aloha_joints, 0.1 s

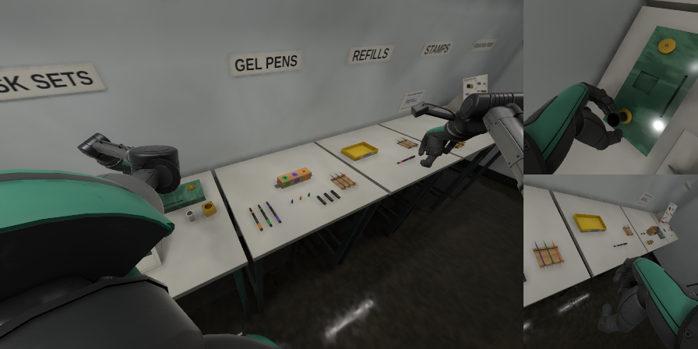R joints 81 -5 -21 26 14 -68 9, 728 -92 268, 0 -1 -100, 100 9 0, 26, tips 16 19 107, 16 76 108, 6 43 75, -10 40 66, -22 39 60. L joints 68 40 99 58 -55 -79 -66, 211 763 98, -28 -20 -94, -77 -54 34, 34, tips 15 -22 125, 24 -71 126, 6 -71 125, -10 -40 66, -21 -39 60. Torso joints 361. Base. Head 35 38. Camera 83 50 581, 63 45 -63, 57 -82 -2
[1.180, 0.692, 1.720, 1.013, -0.966, -1.383, -1.160, 0.35, 0.015, -0.022, 0.125, 0.024, -0.071, 0.126, 0.006, -0.071, 0.125, -0.010, -0.040, 0.066, -0.021, -0.039, 0.060, 1.416, -0.089, -0.365, 0.458, 0.246, -1.187, 0.162, 0.27, 0.016, 0.019, 0.107, 0.016, 0.076, 0.108, 0.006, 0.043, 0.075, -0.010, 0.040, 0.066, -0.022, 0.039, 0.060, 0.361, 0.000, 0.000, 0.000, 0.611, 0.656]

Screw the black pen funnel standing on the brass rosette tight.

[1.201, 0.635, 1.717, 1.096, -1.052, -1.286, -0.730, 0.35, 0.015, -0.022, 0.125, 0.024, -0.072, 0.125, 0.006, -0.071, 0.125, -0.010, -0.040, 0.065, -0.021, -0.039, 0.059, 1.416, -0.089, -0.365, 0.459, 0.246, -1.188, 0.163, 0.28, 0.016, 0.018, 0.107, 0.016, 0.076, 0.108, 0.006, 0.043, 0.074, -0.010, 0.040, 0.066, -0.021, 0.039, 0.060, 0.361, 0.000, 0.000, 0.000, 0.611, 0.655]
